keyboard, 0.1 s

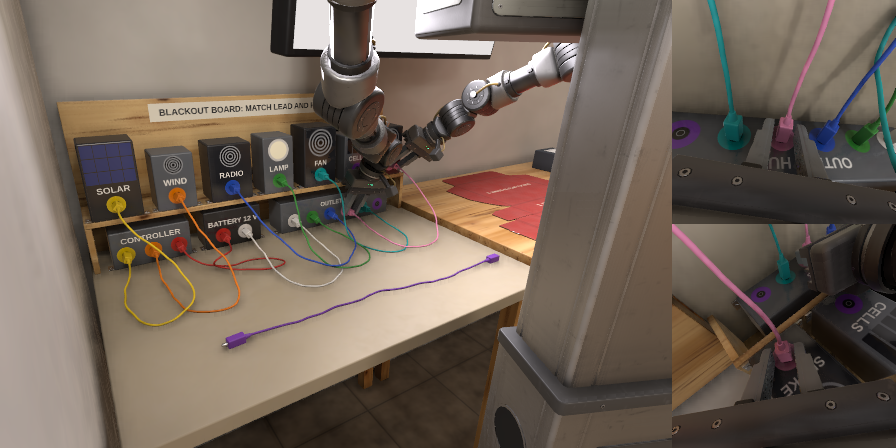R 176 283 1163, -67 66 34, -73 -50 -46, 25. L 48 397 1083, -35 90 26, -83 -18 -52, 25. Base. Camera 437, 1 38 93, 100 -2 0

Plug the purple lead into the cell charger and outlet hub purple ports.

R> d6 r5 s5 L> d4 r6 s4
